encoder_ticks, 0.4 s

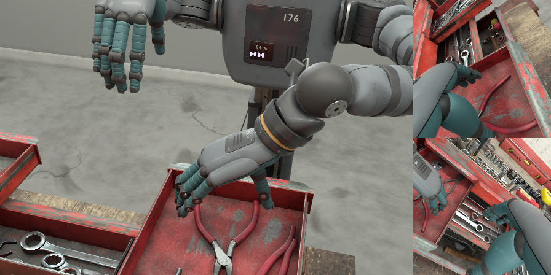R joints 126 51 -81 113 -87 98 -118, 404 -156 219, 0 0 -100, 100 0 0, 96, tips 15 -12 123, 21 106 124, 4 106 125, -13 107 122, -28 104 102. L joints 92 25 -79 80 106 -68 -27, 481 -16 59, -1 0 -100, -18 98 0, 96, tips 15 12 123, 21 -106 124, 4 -106 125, -13 -107 122, -28 -104 102. Torso joints 707. Camera 916 65 492, -78 -20 -59, -25 97 0
3481,2628,1132,3329,1054,3166,702,96,15,-12,123,21,106,124,4,106,125,-13,107,122,-28,104,102,3093,2333,1149,2953,3250,1269,1746,96,15,12,123,21,-106,124,4,-106,125,-13,-107,122,-28,-104,102,707

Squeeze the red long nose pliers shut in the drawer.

3481,2629,1132,3329,1054,3165,702,96,15,-12,123,21,106,124,4,106,125,-13,107,122,-28,104,102,3039,2339,1135,2971,3213,1313,1737,96,15,12,123,21,-106,124,4,-106,125,-13,-107,122,-28,-104,102,708
